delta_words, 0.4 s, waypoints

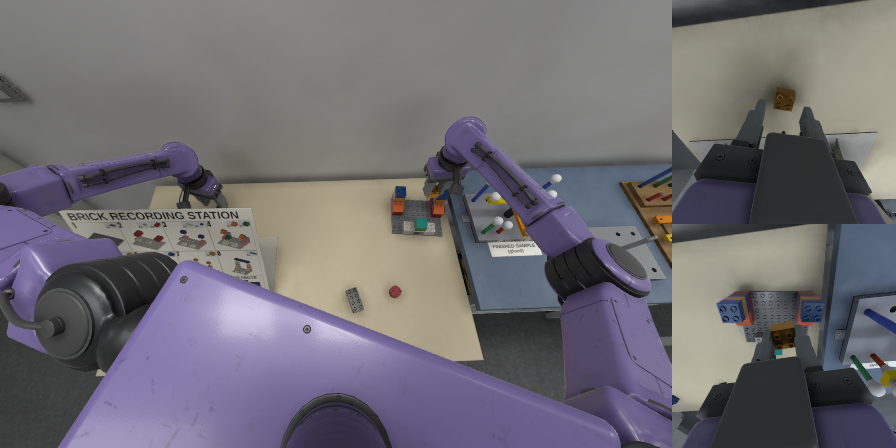R 284 632 415, 0 100 0, 99 0 12, 30. L -380 700 410, 0 100 0, 97 0 -25, 50. Base. Head 20 64. Camera 758, 0 90 43, 100 0 0

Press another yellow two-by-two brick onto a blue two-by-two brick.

R right 46 down 7 away 17 cw 11 close 30 L right 0 B500500500 E500500
